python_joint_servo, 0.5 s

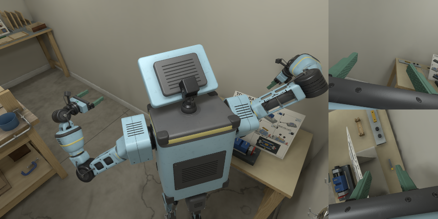R joints 33 138 -54 96 -22 62 -75, 238 -629 341, 38 22 -90, 53 -85 2, 54. L joints 13 50 47 114 -66 78 -29, 363 434 423, 68 -72 -9, -73 -69 -1, 110. Torso joints 517. Base. Camera -594 239 1125, 71 -15 -69, -25 -97 -5
right.servo_j([0.582, 2.400, -0.937, 1.683, -0.392, 1.091, -1.311])
right.gripper.move(0.054)
left.servo_j([0.234, 0.877, 0.821, 1.989, -1.147, 1.358, -0.510])
left.gripper.move(0.110)
torso.move(0.517)
base.move(0.000, 0.000, 0.000)

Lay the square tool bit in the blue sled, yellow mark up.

right.servo_j([0.541, 2.361, -0.906, 1.650, -0.403, 1.086, -1.304])
right.gripper.move(0.046)
left.servo_j([0.235, 0.878, 0.818, 1.989, -1.148, 1.356, -0.510])
